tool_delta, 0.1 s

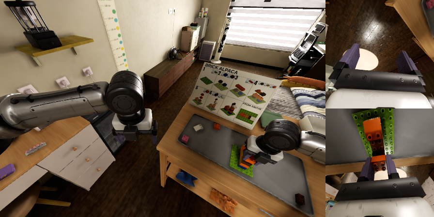R 369 477 200, 0 100 0, 87 0 -50, 31. L -79 318 200, 0 100 0, 100 0 0, 94. Base. Camera 570, 0 69 72, 100 0 0

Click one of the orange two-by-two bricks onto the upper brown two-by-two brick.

R500499501500500500488 L500500500 B500500500
